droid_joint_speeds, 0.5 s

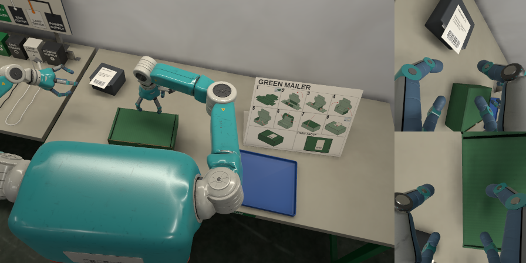R joints 87 20 -76 73 -100 84 119, 513 -8 998, 15 -1 -99, -66 75 -11, 92, tips 0 -53 123, 52 0 123, 0 52 123, -53 0 123. L joints 37 69 -34 92 -72 47 -10, 554 326 1028, 48 -64 -60, 73 -9 68, 66, tips 0 39 123, 39 0 123, 0 -40 123, -40 0 123. Torso joints 510. Base. Camera -297 -189 1983, 57 -1 -82, 7 -100 6

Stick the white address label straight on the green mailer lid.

[0.00, 0.00, 0.00, 0.00, 0.00, 0.00, 0.00, 0.27, 0.000, 0.000, 0.000, 0.000, 0.000, 0.000, 0.000, 0.000, 0.000, 0.000, 0.000, 0.000, 0.10, -0.12, -0.55, -0.11, -0.39, -1.03, -0.49, 0.48, 0.000, 0.000, 0.000, 0.000, 0.000, 0.000, 0.000, 0.000, 0.000, 0.000, 0.000, 0.000, 0.002, 0.000, 0.000, 0.000]
